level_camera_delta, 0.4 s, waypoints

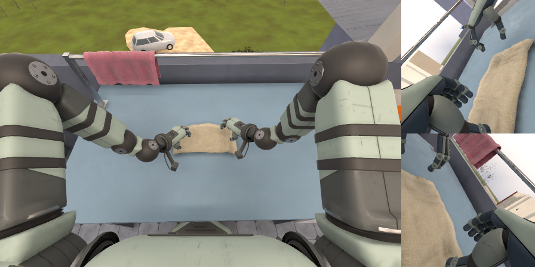R 111 587 378, -16 96 24, -54 -29 79, 48, tips 12 9 105, 18 69 105, 3 70 106, -10 70 102. L -68 587 339, 16 95 25, -54 30 -79, 48, tips 12 -9 105, 18 -69 105, 3 -69 105, -10 -70 102. Base. Head 0 57. Camera 1475, 0 84 54, 100 0 0

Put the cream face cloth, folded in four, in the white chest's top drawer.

R464505539490448487501t500500500m500500500r500500500 L534504509489552513501t500500500i500500500m500500500r500500500
